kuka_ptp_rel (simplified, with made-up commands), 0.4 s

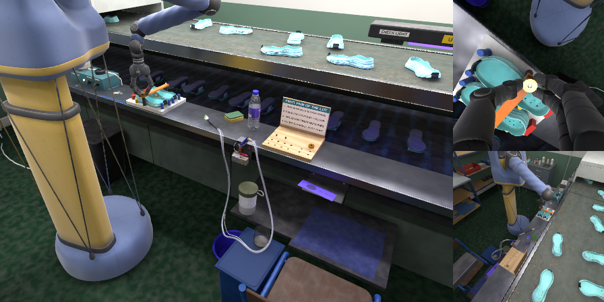R joints 73 32 -114 123 -69 -30 67, 465 -110 855, 0 0 -100, -36 93 0, 15, tips 0 -20 176, 15 19 178, -15 17 178. Torso joints 909. Base. Camera -1011 -1080 1562, 80 24 -55, 30 -96 1

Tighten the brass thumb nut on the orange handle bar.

PTP_REL {A1 -0.64, A2 0.65, A3 0.99, A4 -0.06, A5 -0.39, A6 0.40, A7 8.03}
GRIP(0.1)
SET_thumb({thumb_x 0.0, thumb_y 7.4, thumb_z -5.3})
SET_index({index_x 0.0, index_y -6.7, index_z -3.9})
SET_middle({middle_x 0.0, middle_y -6.8, middle_z -3.4})
